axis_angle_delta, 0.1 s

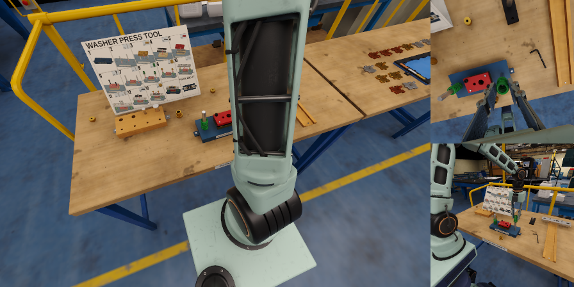R 429 -192 160, 1 0 -100, 0 -100 0, 31. Base. Camera -15 111 625, 50 -18 -85, -34 -94 0

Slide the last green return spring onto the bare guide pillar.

position: 0.0 0.0 -2.7; rotation: -0.24 -0.11 -0.96 0.1; gripper: 2.2
